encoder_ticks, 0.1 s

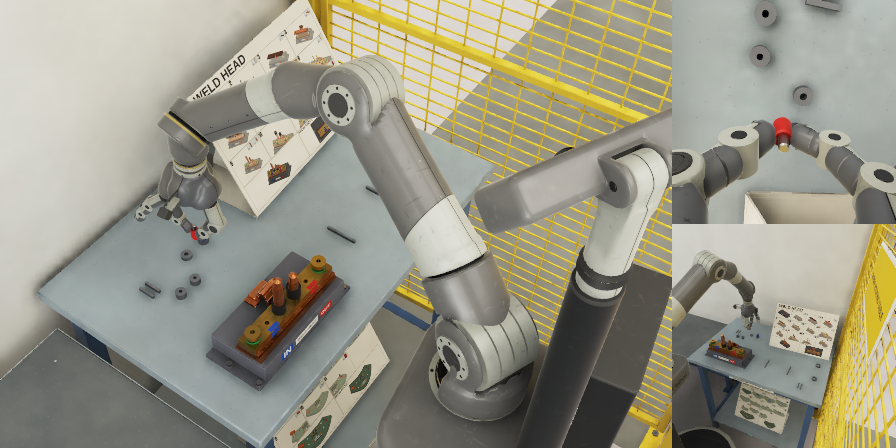R joints 31 48 24 84 -37 55 -14, 693 -166 110, 9 0 -100, 100 -3 9, 9, tips 0 -18 175, 30 105 171, 0 14 177, -30 103 173. Torso joints 831. Camera -69 748 1446, 29 -59 -75, -89 -45 0
2400,2594,2316,3009,1631,2673,1890,9,0,-18,175,30,105,171,0,14,177,-30,103,173,831

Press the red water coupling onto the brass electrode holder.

2438,2516,2328,3109,1654,2654,1885,0,0,3,165,30,98,176,0,-19,159,-30,109,169,831
